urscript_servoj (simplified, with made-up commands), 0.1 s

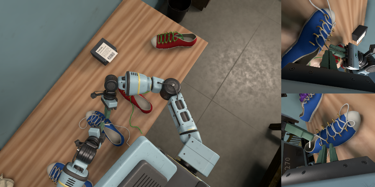R joints 107 41 -70 81 126 -84 -24, 540 -139 87, -30 71 -63, 77 -21 -60, 10. L joints 125 21 -87 103 82 -53 118, 521 -85 126, 24 -61 -75, 45 -62 65, 1. Torso joints 316. Base. Camera 350 -181 1175, 10 -16 -98, -80 -60 1
right: servoj([1.8761, 0.7120, -1.2226, 1.4133, 2.1935, -1.4656, -0.4227])
right: rq_move(231)
left: servoj([2.1857, 0.3647, -1.5156, 1.7967, 1.4305, -0.9333, 2.0592])
left: rq_move(253)
set_torso([0.316])
set_base([0.000, 0.000, 0.0000])

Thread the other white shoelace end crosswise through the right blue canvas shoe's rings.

right: servoj([1.8752, 0.6755, -1.2013, 1.3590, 2.1550, -1.4718, -0.5525])
left: servoj([2.1822, 0.3663, -1.5125, 1.7945, 1.4377, -0.9312, 2.0553])
left: rq_move(255)
set_base([0.000, 0.000, 0.0001])
